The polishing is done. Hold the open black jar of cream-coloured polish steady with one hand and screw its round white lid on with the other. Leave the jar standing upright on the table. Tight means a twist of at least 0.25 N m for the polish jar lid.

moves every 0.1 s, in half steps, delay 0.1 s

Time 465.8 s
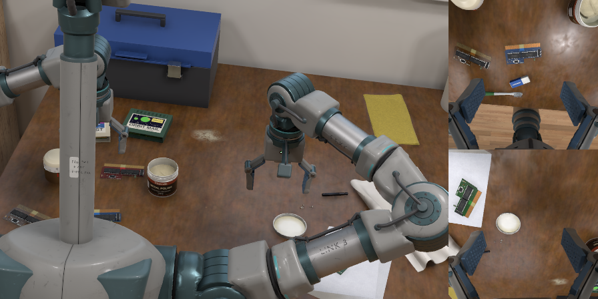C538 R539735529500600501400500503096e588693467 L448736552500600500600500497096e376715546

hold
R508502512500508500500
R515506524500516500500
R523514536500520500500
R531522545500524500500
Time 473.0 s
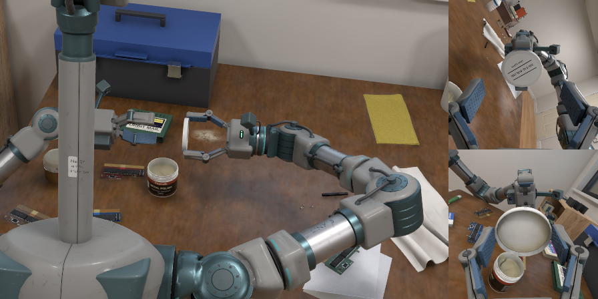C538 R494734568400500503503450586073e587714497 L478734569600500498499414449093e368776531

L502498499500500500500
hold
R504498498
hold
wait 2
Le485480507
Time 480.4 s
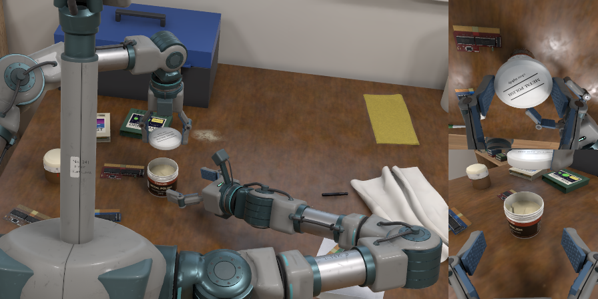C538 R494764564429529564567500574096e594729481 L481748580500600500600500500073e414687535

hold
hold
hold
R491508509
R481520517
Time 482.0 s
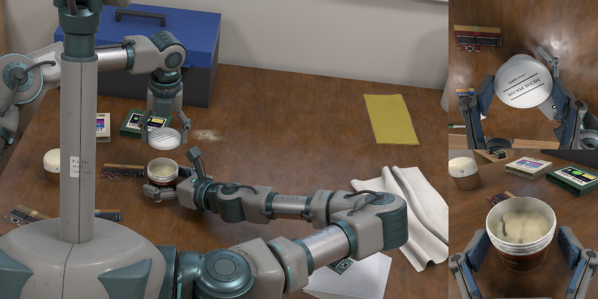C538 R481773577429529564566500575088e585731504 L481748580500600500600500500073e414687535

R499496498502500499460
R499496498502500499460
R497496499500500500490
R497496499500500500490
R497496499500500500490
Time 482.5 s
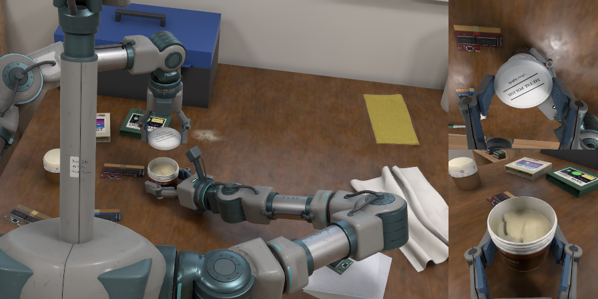C538 R481773577429529564566500575065e585730504 L481748580500600500600500500073e414687535

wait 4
L497512488
L497532479
L496546477
L495552480
L498544486e501516508
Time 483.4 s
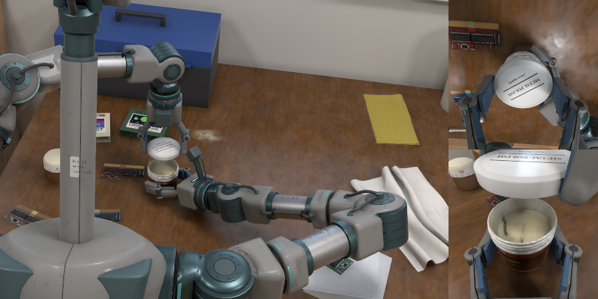C538 R481773577429529564566500575065e585730504 L481756577500600500600500500073e411689536

L497532493e505514506
L498518496e507514506
L498508496
L497500499
L497498499500498500500
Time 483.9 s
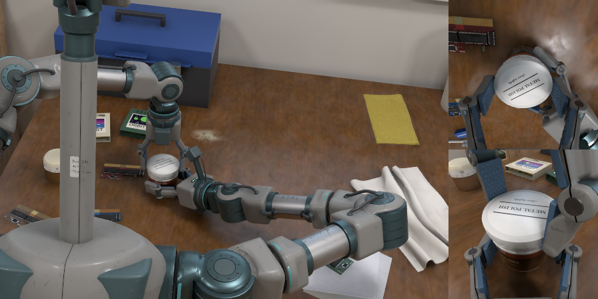C538 R481773577428529564566500575065e585730504 L481763576500600500600500500073e412690537

hold
L497498497500500500500
hold
L497498497500504500500
L497500499500526500500
L497500499500554500500
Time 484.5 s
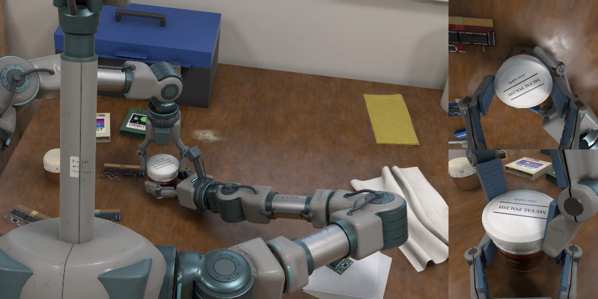C538 R481773577429529564567500575065e585730504 L480763576500600500600500496073e411691537

L497500499500578500500
L497502499500594500500
L497502499502598499500
L497502497502600499500
L497500497502602499500
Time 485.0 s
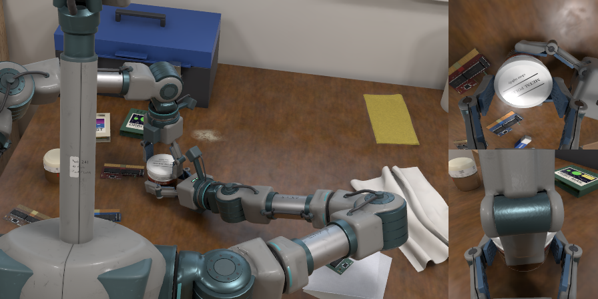C538 R481773577429529564567500575065e585730504 L480763576500600500567500425073e408698542

L499500498500602500500
L499502498500600500500
L498502496502600499500
L497500497502602499500
L497500497502602499500
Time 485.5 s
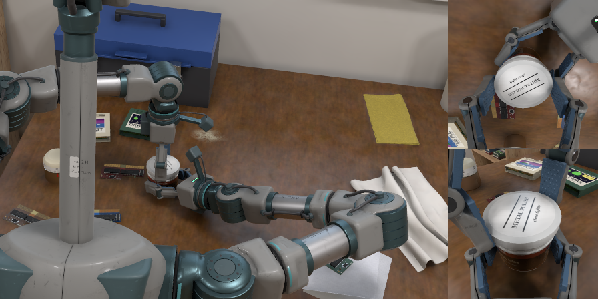C538 R481773577429529564566499575065e585730504 L480764576500600500477500403073e406705544

L497500497502600499500
L498500496502600499500
L498500496501600497500
L497500497499602498500
L497502497501602497500
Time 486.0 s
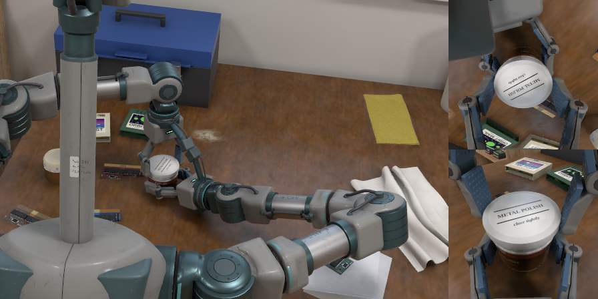C538 R481773577429529564566499575065e585730504 L481764576499600500407499463073e406711546

L497502497501600497500
L497500497500600500500
L497502497500600500500
L497502497501588497500
L497502497499570498512
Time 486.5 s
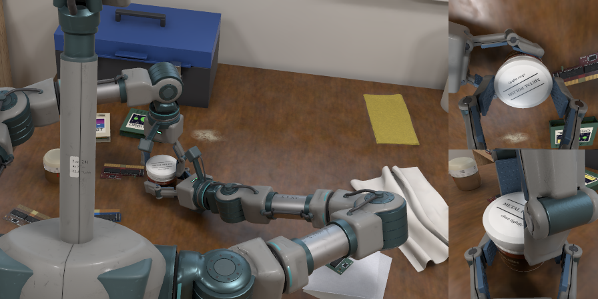C538 R480773577428529564566499575065e585730504 L481764576499600500416499554073e406715547

L497502497499540498500
hold
L498494496
L498492496500496500500
L497492499500474500500
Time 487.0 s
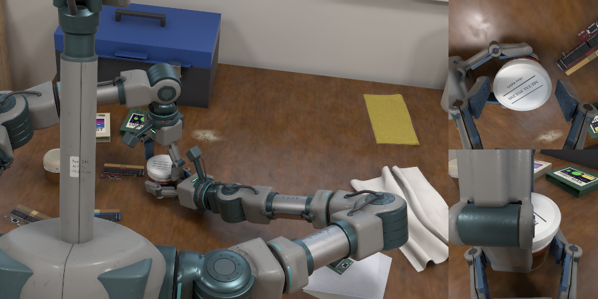C538 R481773577429529564567500575065e585730504 L480764575500600500431500572085e405716547

L497494499500450500500
L497494497500428500500
L498496496500412500500
L499496498500404500500
L499498498500404500500
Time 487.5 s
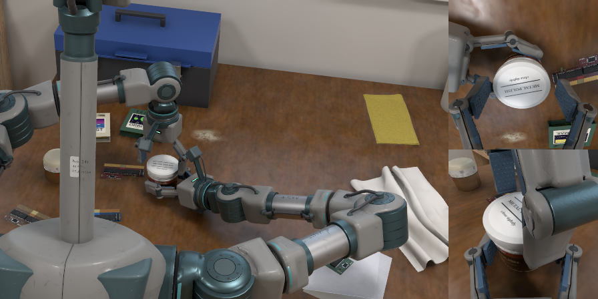C538 R481773577429529564566500575065e585730504 L480763576500600500402500519085e405716547

L498498496500404500500
L498496496498406501500
L497496499498406501500
L497498499500404500500
L497498497500404500500
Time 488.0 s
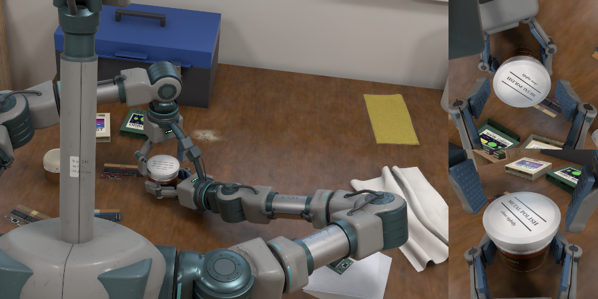C538 R481773577428529564566500575065e585730504 L481763576500600500426500433085e405717547

L498496496500404500500
L499496498500404500500
L499496498500408500500
L497498497500420500500
L497498497499434498460
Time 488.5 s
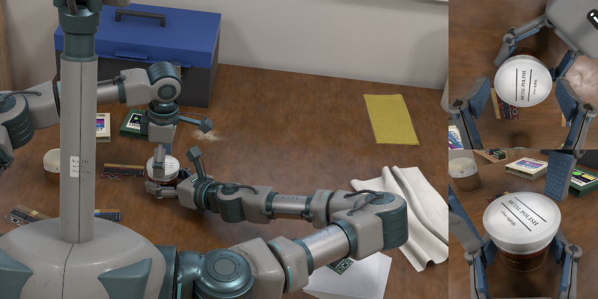C538 R481773577428529564566500575065e585730504 L481763576500600500506500400085e405717547

L497496499499462498460
L499496498498488501460
L499498498500500500490
L498500496500502500490
L497500497500500500490
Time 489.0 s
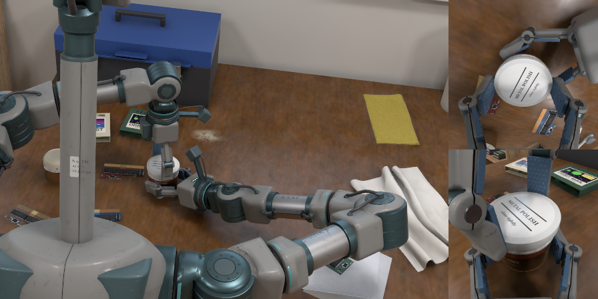C538 R481773577429529564567500575065e585730504 L480763576500600500530500404072e405717547

L499502498
hold
hold
hold
L497502499500504500500
L497504499500526500500
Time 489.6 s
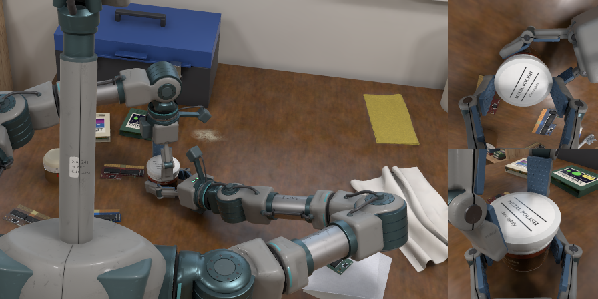C538 R481773577428529564567500575065e585731504 L480763576500600500529500404072e405717547

L497502499500554500500
L499502498500576500500
L498502496500592500500
L498502496500598500500
R499496498499500498500 L498502496500598500500
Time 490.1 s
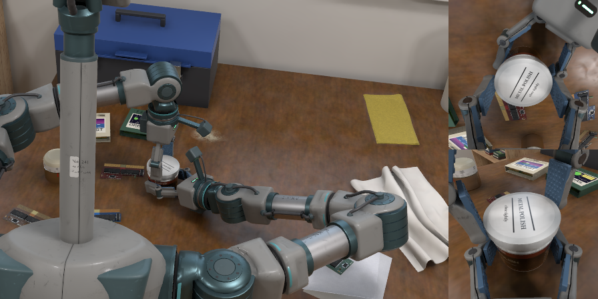C538 R481773577428529564566500575065e585731504 L480763576500600500458500409072e406719548

L498502496500600500500
L497502497500600500500
L497502497500594500500
L496502495500588500500
L496502495500580500500
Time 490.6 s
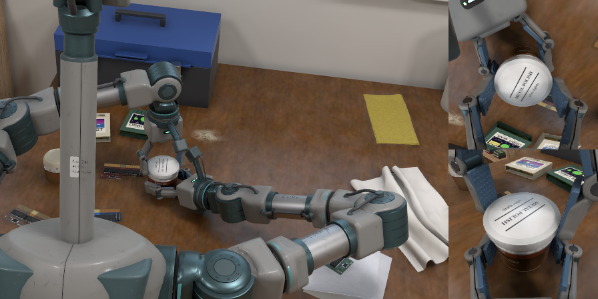C538 R481773576429529564566499575065e585730504 L481764576500600500403500476072e406722548

L496502495500572500500
L496502495500562500500
L496502495500554500500
L495502498500548500500
L495502498500540500500
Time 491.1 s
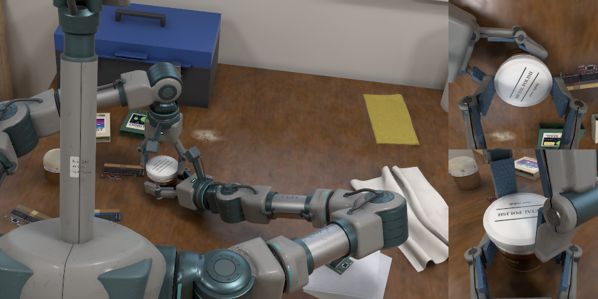C538 R480773576429530564567499575065e585730504 L481764576500600500405500531072e407723548

L495502498500532500500
L494504496500528500500
L494504496500518500500
hold
hold
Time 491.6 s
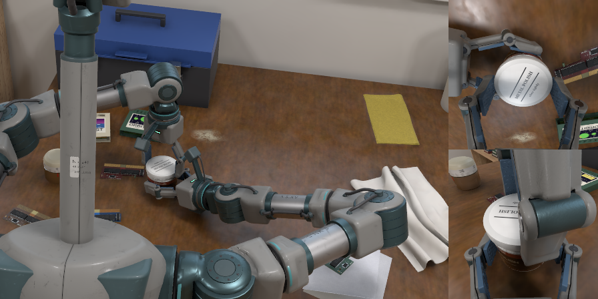C538 R480773576429530564567499574065e585730505 L481764576500600500412500547072e407723548

R497496499500500500500 L497498499500500500500
hold
hold
hold
R499496498500500500524 L498498496500500500512
hold
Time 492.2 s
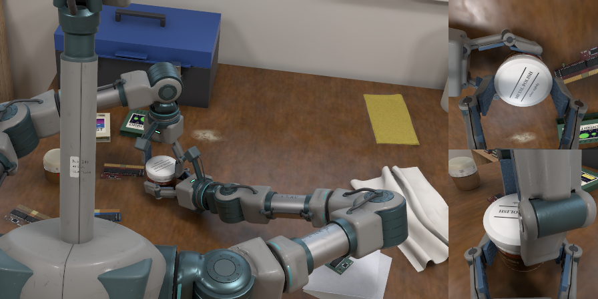C538 R480773576429530564567499574065e585730504 L481764576500600500411500547072e407723548

hold
L497496499
hold
R508494490500498500500 L495490498500502500500
R523490479500498500503e517494470 L494482496500504500500
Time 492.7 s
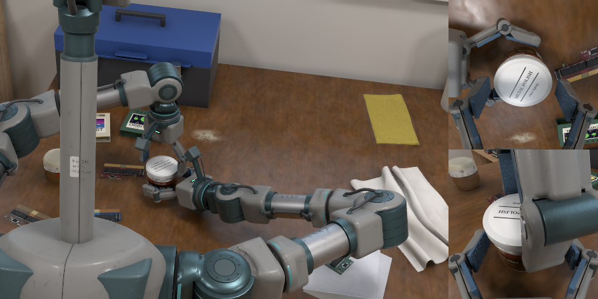C538 R481773576429530564567500575089e585729503 L481763576499600500412500547085e407723548

R537482466e525480454 L494462496
R546474457500500500503e529476438 L495440494e504466494
R549460454 L492426488e503452492
R548448452 L489422485500500500506e499438487
R538446459 L485430482e494444487
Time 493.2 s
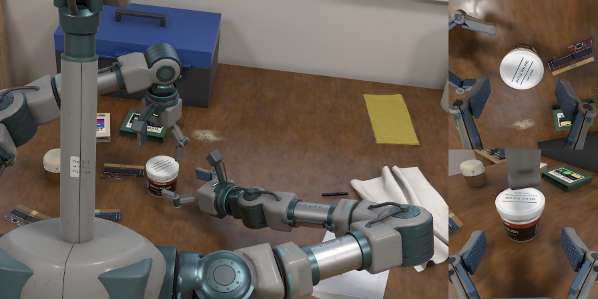C538 R494765565429529564567500574094e593723484 L479748574499600500412499548085e406711546

R528450470 L484442479500500500511e491460491
R516464482 L483458481e490464492
R507476492 L486466484e490462492
R504486494 L490476487e497476488
R502494495500500500500
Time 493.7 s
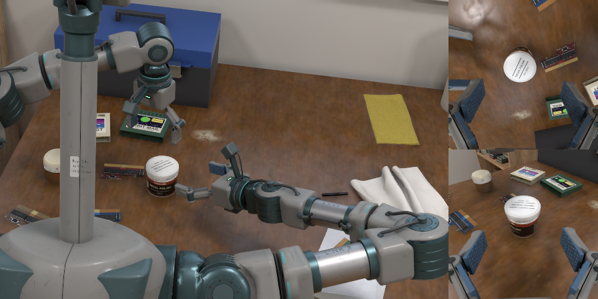C538 R499757560429529564566499575094e595716475 L476737570499600500412499548096e402700543

hold
hold
hold
hold
L498496496
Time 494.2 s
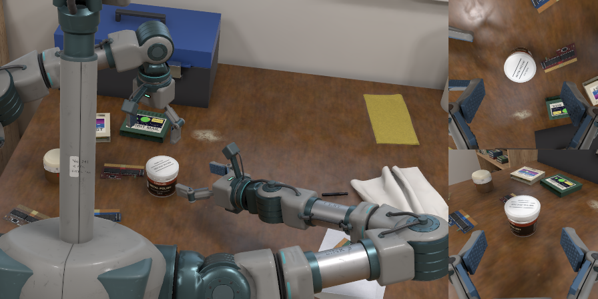C538 R499757560429529564567500575094e595717475 L476737570499600500412499548096e402700543

R500496496 L498496496
R502494495
L499496498
L499496498
hold
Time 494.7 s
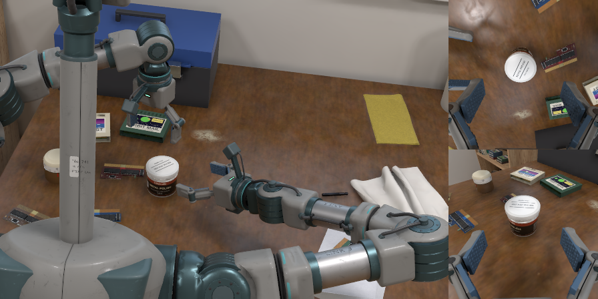C538 R500757560429529564567500575094e595716474 L476737570499600500412499548096e402700543

hold
R498496496
hold
hold
hold
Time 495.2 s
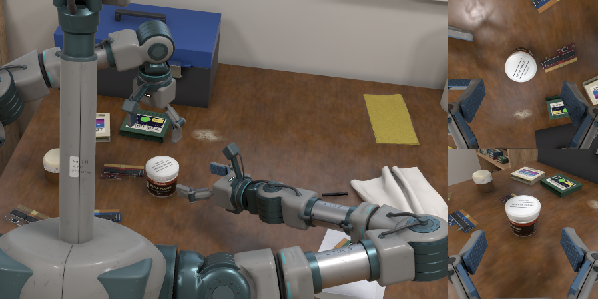C538 R499757560429529564567500575094e595717474 L476737570499600500412499548096e402700543

hold
hold
hold
hold
hold
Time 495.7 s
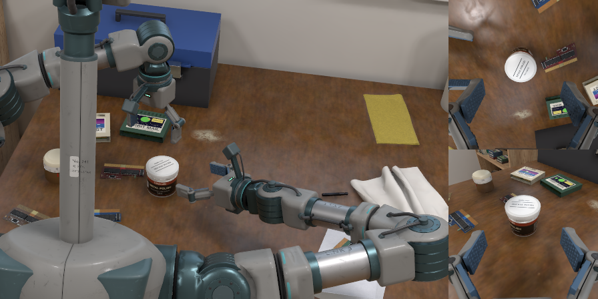C538 R499757560429529564567500575094e595717474 L476737570499600500412499548096e402700543

done
